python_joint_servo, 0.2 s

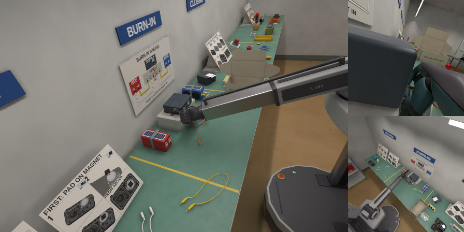R joints -5 73 312 -58 -87 139, 822 -122 33, 28 -42 -86, -45 -85 27, 0, tips 14 38 103, 19 56 103, 7 33 70, -8 29 64, -17 31 56. Torso joints 702. Base. Camera 565 873 785, 29 -76 -58, -96 -25 -15
arm.servo_j([-0.080, 1.271, 0.312, -1.006, -1.524, 2.420])
arm.gripper.move(0.000)
arm.move_thumb(0.014, 0.038, 0.103)
arm.move_index(0.019, 0.056, 0.103)
arm.move_middle(0.007, 0.033, 0.070)
arm.move_ring(-0.008, 0.029, 0.064)
arm.move_little(-0.017, 0.031, 0.056)
torso.move(0.702)
base.move(0.000, 0.000, 0.000)

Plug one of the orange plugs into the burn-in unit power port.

arm.servo_j([-0.077, 1.274, 0.319, -1.005, -1.524, 2.413])
arm.move_thumb(0.022, 0.060, 0.087)
arm.move_index(0.024, 0.035, 0.085)
arm.move_ring(-0.008, 0.028, 0.063)
arm.move_little(-0.016, 0.031, 0.057)
